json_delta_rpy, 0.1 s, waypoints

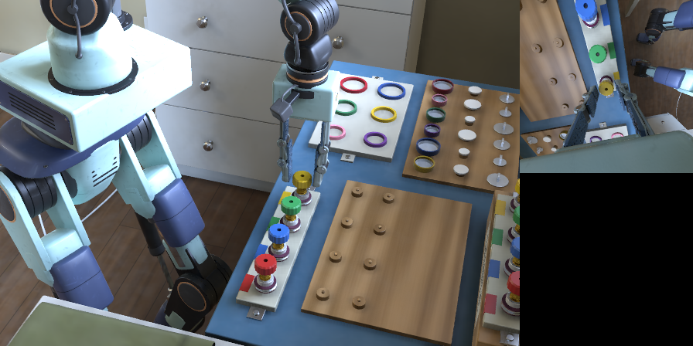R 373 134 80, 0 0 -100, -91 -40 0, 39. Base. Camera 949 -699 873, -49 61 -62, 78 63 0

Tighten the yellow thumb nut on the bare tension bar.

{"arm": {"position": {"x": 0.1, "y": 0.1, "z": 12.3}, "rotation": {"roll": 0.0, "pitch": 0.0, "yaw": 0.3}}}
